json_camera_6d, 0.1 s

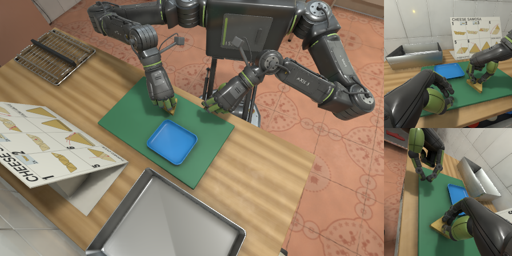R -81 -91 711, 4 45 89, 35 83 -43, 4, tips 15 38 124, 23 56 125, 6 57 125, -10 40 66, -21 39 60. L 52 -85 673, -55 20 81, 48 -72 50, 2, tips 15 -38 123, 24 -55 124, 6 -56 124, -10 -41 61, -22 -40 55. Base. Camera 632, -4 -45 -89
{"right": {"position": [-0.081, -0.091, 0.711], "rotation": [0.936, -0.330, 0.121, 0.349, 0.831, -0.433], "gripper": 0.004, "thumb": [0.015, 0.038, 0.124], "index": [0.023, 0.056, 0.125], "middle": [0.006, 0.057, 0.125], "ring": [-0.010, 0.040, 0.066], "little": [-0.021, 0.039, 0.060]}, "left": {"position": [0.052, -0.085, 0.673], "rotation": [-0.684, -0.666, -0.298, 0.479, -0.718, 0.505], "gripper": 0.002, "thumb": [0.015, -0.038, 0.123], "index": [0.024, -0.055, 0.124], "middle": [0.006, -0.056, 0.124], "ring": [-0.010, -0.041, 0.061], "little": [-0.022, -0.040, 0.055]}, "base": [0.000, 0.000, 0.000]}

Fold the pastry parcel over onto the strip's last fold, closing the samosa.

{"right": {"position": [-0.082, -0.090, 0.713], "rotation": [0.935, -0.332, 0.121, 0.351, 0.835, -0.423], "gripper": 0.000, "thumb": [0.016, 0.041, 0.123], "index": [0.024, 0.056, 0.125], "middle": [0.006, 0.056, 0.125], "ring": [-0.010, 0.040, 0.063], "little": [-0.021, 0.039, 0.057]}, "left": {"position": [0.051, -0.084, 0.672], "rotation": [-0.685, -0.665, -0.298, 0.479, -0.719, 0.504], "gripper": 0.002, "thumb": [0.015, -0.038, 0.123], "index": [0.023, -0.055, 0.125], "middle": [0.006, -0.055, 0.124], "ring": [-0.011, -0.041, 0.061], "little": [-0.021, -0.040, 0.056]}, "base": [0.000, 0.000, 0.000]}
